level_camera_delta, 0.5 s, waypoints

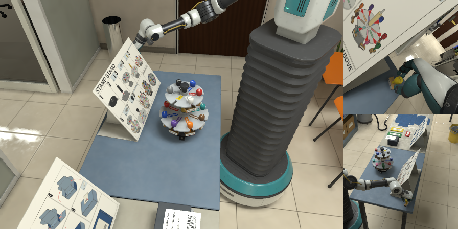R -225 820 1209, 0 100 0, -95 0 -33, 29, tips 15 25 124, 24 69 125, 6 69 125, -10 40 66, -21 39 59. Base. Camera 888, -1 71 71, 100 1 0

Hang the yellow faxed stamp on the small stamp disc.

R500507500500500500492t500501500i500492500m500492500r499500500l500500501 B500500500
